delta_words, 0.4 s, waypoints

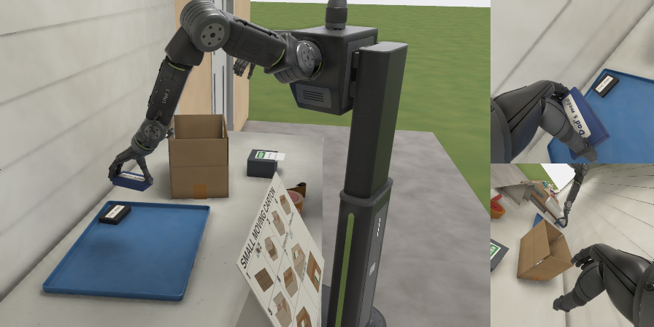R 3 393 1860, -32 93 -20, -46 -33 -82, 70, tips 13 -2 104, 17 80 105, 4 81 105, -10 82 102, -23 82 89. L -314 538 1127, -1 100 -1, 94 1 -35, 81, tips 13 18 100, 18 -91 102, 4 -91 105, -10 -91 102, -24 -86 87. Base. Camera 746, 1 40 92, 100 -1 0

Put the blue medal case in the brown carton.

R right 1 up 1 near 1 tipaway 0t500500500m500500500r499501500l500501500 L right 14 up 40 away 124 cw 15t494476504i500520504m501518501r500511502l500500501 B500500500
